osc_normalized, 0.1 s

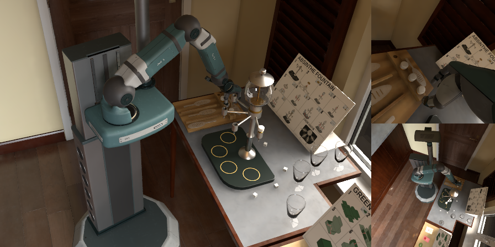R 17 602 102, 0 -1 -100, -5 100 -1, 25, tips 15 19 124, 15 75 126, 6 43 74. Base. Camera 1185 -515 1415, -60 43 -67, 56 83 4

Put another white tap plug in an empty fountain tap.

[-0.003, 0.006, -0.012, 0.000, 0.000, 0.000, 0.49, 0.000, 0.000, 0.000, 0.000, 0.000, 0.000, 0.000, 0.000, 0.000, 0.000, 0.000, 0.000]
